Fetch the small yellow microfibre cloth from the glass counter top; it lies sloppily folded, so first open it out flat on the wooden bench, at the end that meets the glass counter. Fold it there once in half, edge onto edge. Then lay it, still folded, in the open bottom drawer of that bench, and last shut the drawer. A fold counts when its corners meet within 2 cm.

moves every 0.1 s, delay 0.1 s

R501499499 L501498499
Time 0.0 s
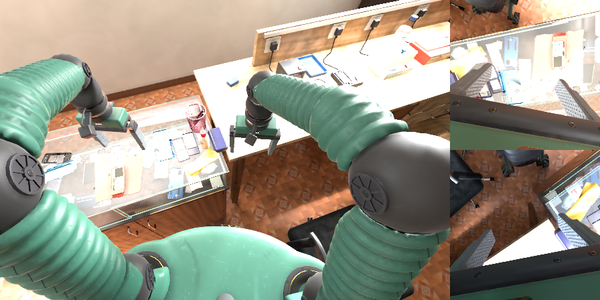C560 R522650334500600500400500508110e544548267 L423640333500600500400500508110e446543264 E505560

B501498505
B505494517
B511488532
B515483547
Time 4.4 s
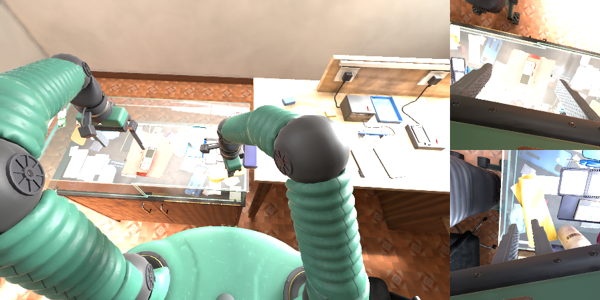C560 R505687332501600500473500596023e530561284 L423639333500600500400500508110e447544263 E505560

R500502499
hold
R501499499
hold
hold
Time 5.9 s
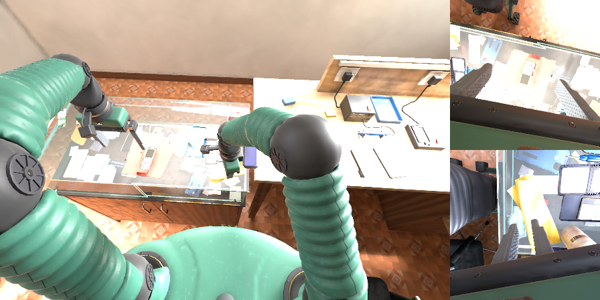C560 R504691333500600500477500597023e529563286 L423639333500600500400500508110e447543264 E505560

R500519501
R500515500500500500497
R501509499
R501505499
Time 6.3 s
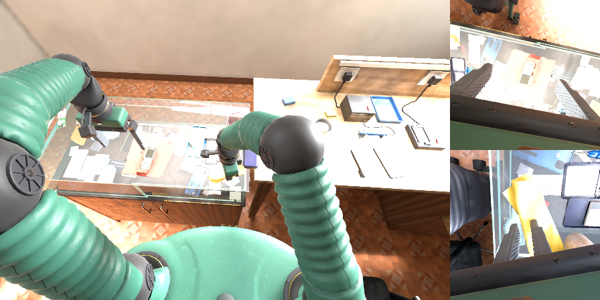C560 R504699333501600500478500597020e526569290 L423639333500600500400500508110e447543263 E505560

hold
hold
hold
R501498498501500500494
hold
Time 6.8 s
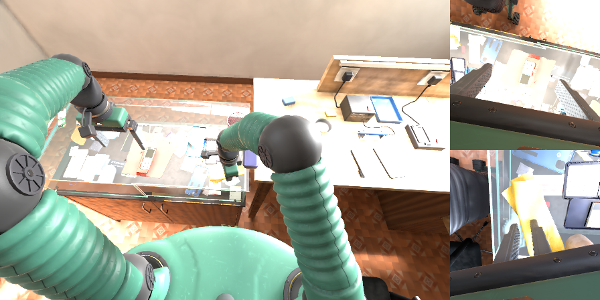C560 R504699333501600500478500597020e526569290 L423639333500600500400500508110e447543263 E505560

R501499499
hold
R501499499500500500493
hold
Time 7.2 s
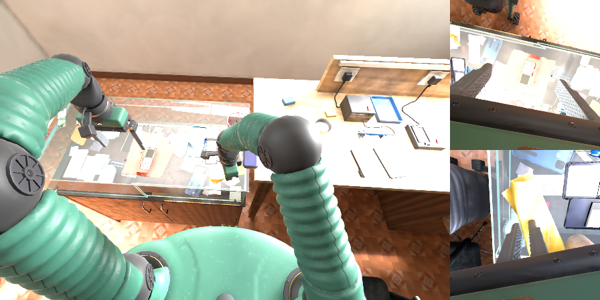C560 R504699333501600501477500597008e526569290 L423639333500600500400500508110e447543264 E505560

R501499499500500500497
hold
hold
R501498499
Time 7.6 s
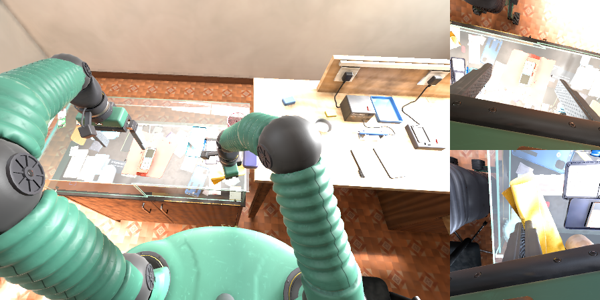C560 R504700333501600500477500597004e526569290 L423639333500600500400500508110e447543263 E505560

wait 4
R501494499
R501488499
R501479498e508490494
R501471498
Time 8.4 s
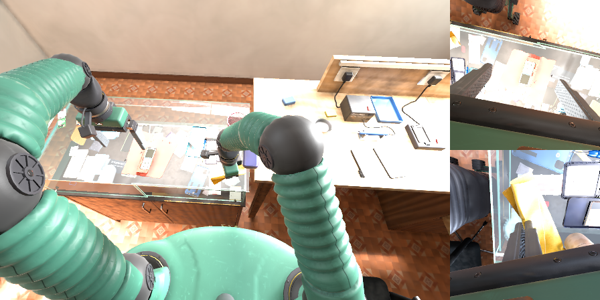C560 R504698333501600500477500597004e526568289 L423639333500600500400500508110e447543263 E505560

R503463497
R505459496
R510456495499499500500
R515456495499496500500
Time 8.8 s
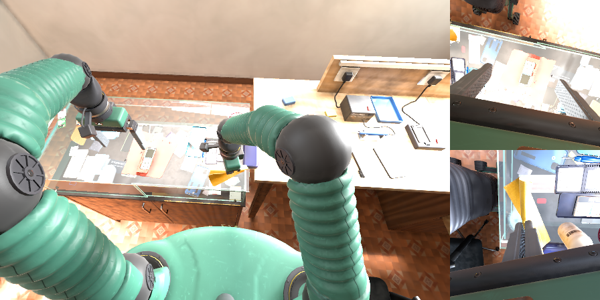C560 R505684332500600501478499597004e531560282 L423639333500600500400500508110e447543263 E505560

R524462497499491500500
R533471499499487500500
R539479502500484500500
R540483505500482500500
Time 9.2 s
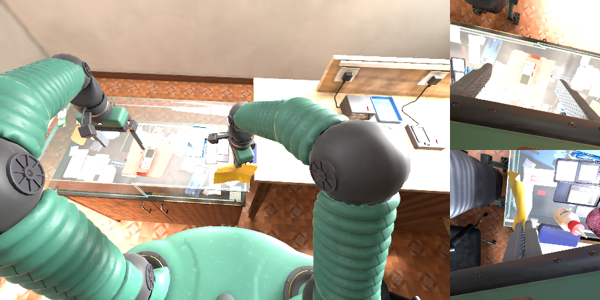C560 R516667332500600500464500593004e541551273 L423639334500600500400500508110e447543264 E505560

R537488507500481500500
R534492510500481500500
R530497513501481501500
R527501516501481501500
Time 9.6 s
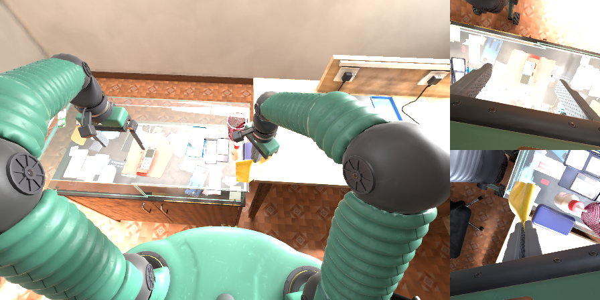C560 R530663336499600501440499580004e547550273 L423639334500600500400500508110e446544264 E505560

R525502517501481502500
R525502517502481502500
R525502516502481502500
R525501516502481502500
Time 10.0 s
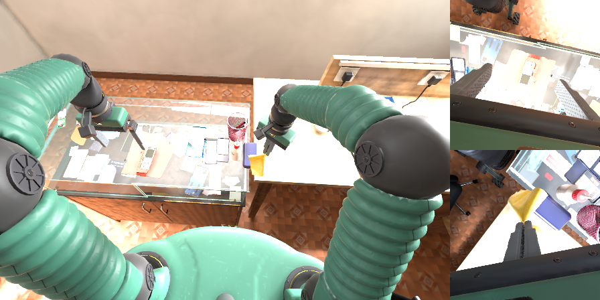C560 R541664343496600502420496560002e553553278 L423639333500600500400500508110e446543263 E505560

R525501516502481502500
R525502516502481501500
R526502516502482501500
R525502516501482502500
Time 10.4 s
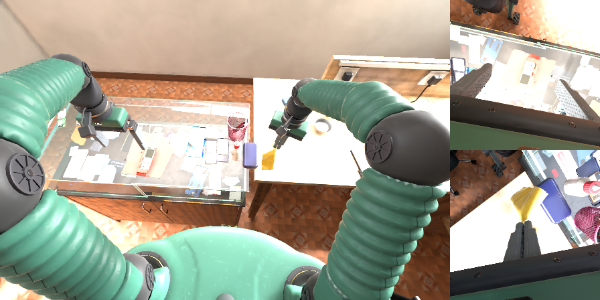C560 R551666350493600502407493536002e560557282 L423639333500600500400500508110e446543264 E505560

R524501515501482502500
R522501514501483502500
R517501510502487501500
R511500506501492500500
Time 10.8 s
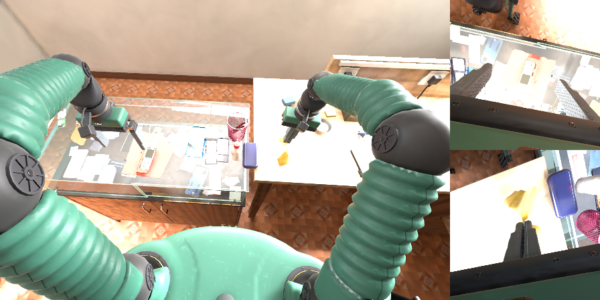C560 R559667356490599501402490514002e565562286 L423639333500600500400500508110e446543263 E505560

R505499502501496500500
hold
hold
hold
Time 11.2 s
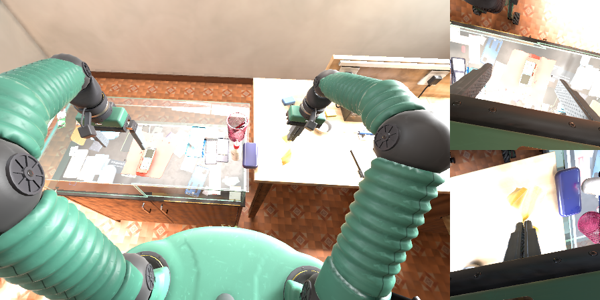C560 R562667358489599501401489506002e567563287 L423639333500600500400500508110e446543263 E505560

hold
hold
hold
R499498499
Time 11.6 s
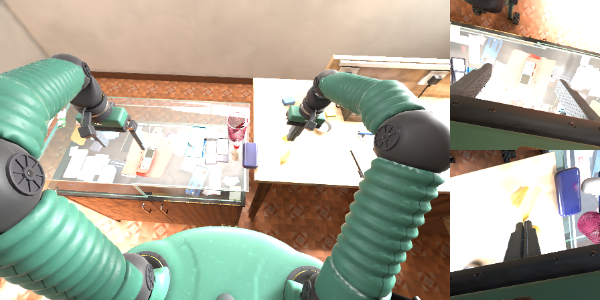C560 R562667358489599501401489506002e567563287 L423639333500600500400500508110e446543263 E505560

hold
hold
hold
hold
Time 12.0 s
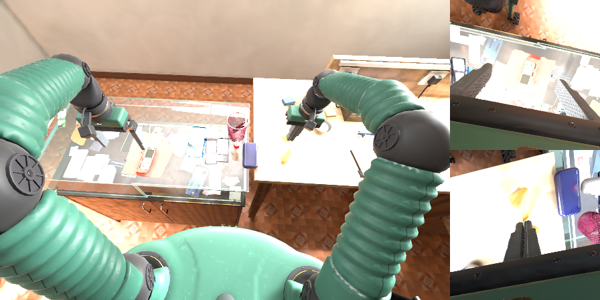C560 R562667358489599501401489506002e567563287 L423639333500600500400500508110e446543263 E505560

hold
hold
hold
hold
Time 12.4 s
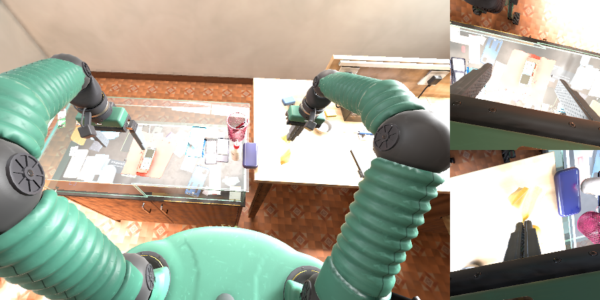C560 R562667358489599501401489506002e567563287 L423639333500600500400500508110e446543263 E505560

R503503498500500501500
R507507498500500503500
R513514498500500505500
R520519498500500507500
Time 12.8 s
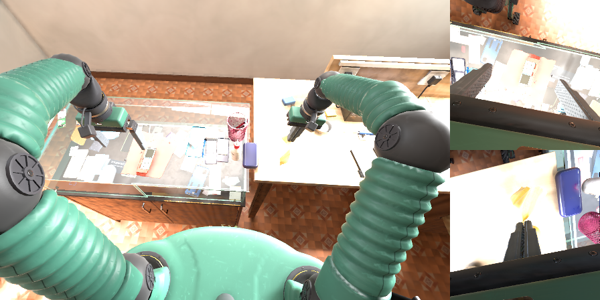C560 R563669358488599501401488507002e569564288 L423639333500600500400500508110e446543263 E505560

R525522497501500509500
R528521497501500509500
R530519497501500509500
R531518497501500508500
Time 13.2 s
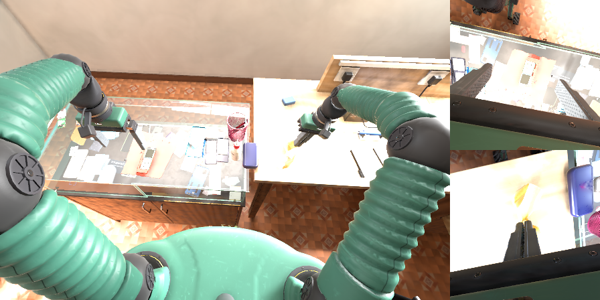C560 R572678357476597501403476506002e579571290 L423639333500600500400500508110e446543263 E505560

R529519497501500507500
R528520497501500505500
R527521497
R525521497
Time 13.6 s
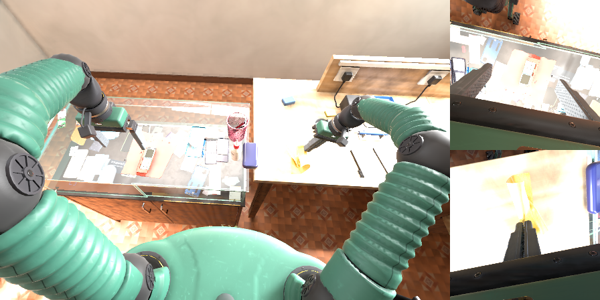C560 R585686357466594502406466506002e590581291 L423639333500600500400500508110e446543263 E505560

R523520497
R521518498500500500514
R517514498500500500504
R513510498501500499505
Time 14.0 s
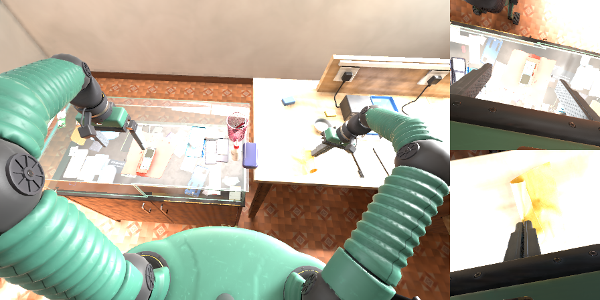C560 R596696356465594501406465506007e596592292 L423639333500600500400500508110e446543263 E505560

R508504499501500499500
R503499499500500500505
R502492499
R502486498500500499503
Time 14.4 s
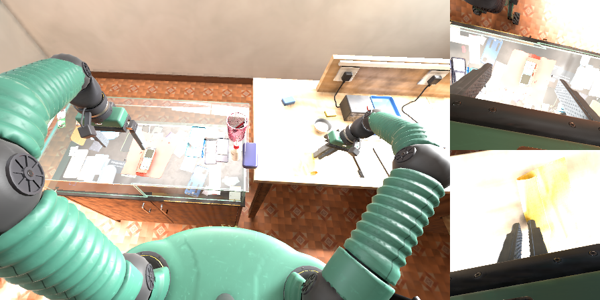C560 R599698356465594502406465506013e597593292 L423639333500600500400500508110e446543263 E505560

R501478498500500496500
R497474497500500493506
R491472496500500489500
R485473496499500485505e472464497
